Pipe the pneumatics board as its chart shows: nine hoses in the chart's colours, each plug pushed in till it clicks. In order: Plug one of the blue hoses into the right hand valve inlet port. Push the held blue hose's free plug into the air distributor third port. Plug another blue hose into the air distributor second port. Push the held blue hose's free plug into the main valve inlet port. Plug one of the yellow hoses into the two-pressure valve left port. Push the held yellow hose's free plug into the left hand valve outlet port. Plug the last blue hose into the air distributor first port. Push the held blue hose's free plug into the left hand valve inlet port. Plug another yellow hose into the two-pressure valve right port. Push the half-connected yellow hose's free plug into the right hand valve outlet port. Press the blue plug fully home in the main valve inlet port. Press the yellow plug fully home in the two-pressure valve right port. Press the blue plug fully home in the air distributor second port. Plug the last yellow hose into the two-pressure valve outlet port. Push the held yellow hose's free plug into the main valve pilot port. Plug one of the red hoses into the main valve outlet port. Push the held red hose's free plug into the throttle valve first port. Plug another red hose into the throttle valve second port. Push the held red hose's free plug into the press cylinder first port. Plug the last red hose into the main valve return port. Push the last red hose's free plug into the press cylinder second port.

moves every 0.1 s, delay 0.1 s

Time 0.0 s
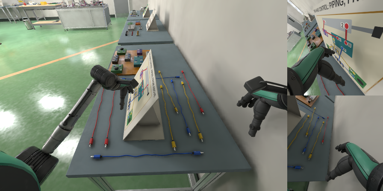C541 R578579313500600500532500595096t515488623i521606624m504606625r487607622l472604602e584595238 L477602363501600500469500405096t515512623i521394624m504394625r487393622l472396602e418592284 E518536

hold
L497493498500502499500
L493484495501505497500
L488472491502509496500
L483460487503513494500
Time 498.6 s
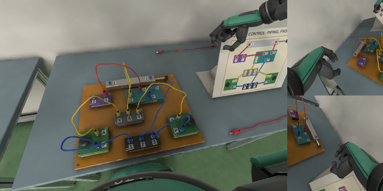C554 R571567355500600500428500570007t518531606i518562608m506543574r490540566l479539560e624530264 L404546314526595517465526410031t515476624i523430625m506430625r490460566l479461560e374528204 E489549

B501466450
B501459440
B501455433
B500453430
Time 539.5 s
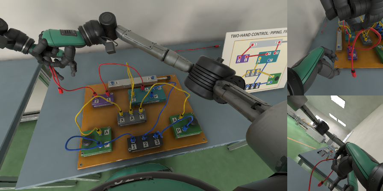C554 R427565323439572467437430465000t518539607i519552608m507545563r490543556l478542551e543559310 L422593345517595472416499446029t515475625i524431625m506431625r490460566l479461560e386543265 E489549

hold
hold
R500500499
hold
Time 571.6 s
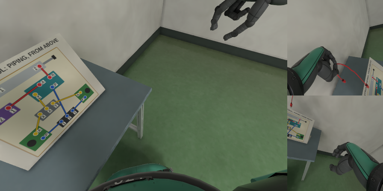C554 R556546343470595505434475570031t515524624i524569625m506570625r490540566l479539560e625524251 L381492328503596527529525407000t517462607i519449608m506455563r490457556l478458551e374516239 E489549

hold
hold
hold
hold
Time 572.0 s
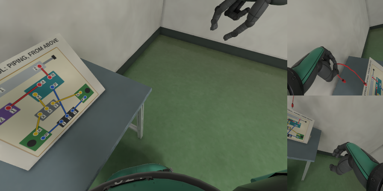C554 R556546343470595505434475570031t515524624i524569625m506570625r490540566l479539560e625524251 L381492328503596527529525407000t517462607i519449608m506455563r490457556l478458551e374516239 E489549

hold
hold
hold
hold
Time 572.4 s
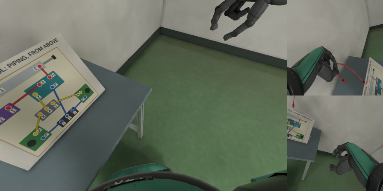C554 R556546343470595505434475570031t515524624i524569625m506570625r490540566l479539560e625524251 L381492328503596527529525407000t517462607i519449608m506455563r490457556l478458551e374516239 E489549

hold
hold
hold
hold
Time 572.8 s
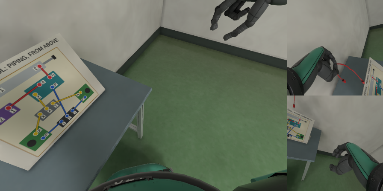C554 R556546343470595505434475570031t515524624i524569625m506570625r490540566l479539560e625524251 L381492328503596527529525407000t517462607i519449608m506455563r490457556l478458551e374516239 E489549

hold
hold
hold
hold
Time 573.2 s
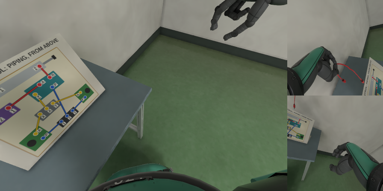C554 R556546343470595505434475570031t515524624i524569625m506570625r490540566l479539560e625524251 L381492328503596527529525407000t517462607i519449608m506455563r490457556l478458551e374516239 E489549

hold
hold
hold
hold
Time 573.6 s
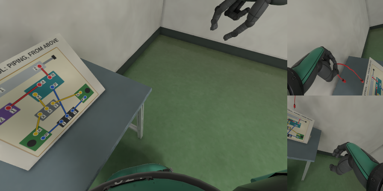C554 R556546343470595505434475570031t515524624i524569625m506570625r490540566l479539560e625524251 L381492328503596527529525407000t517462607i519449608m506455563r490457556l478458551e374516239 E489549

hold
hold
hold
B498502504
B494508516
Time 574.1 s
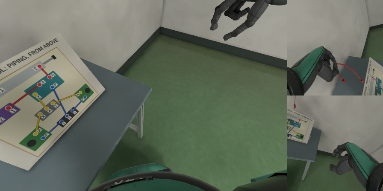C554 R556546343470595505434475570031t515524624i524569625m506570625r490540566l479539560e625524251 L381492328503596527529525407000t517462607i519449608m506455563r490457556l478458551e374516239 E489549

B487517531
B481524544
B476529555
B473533563
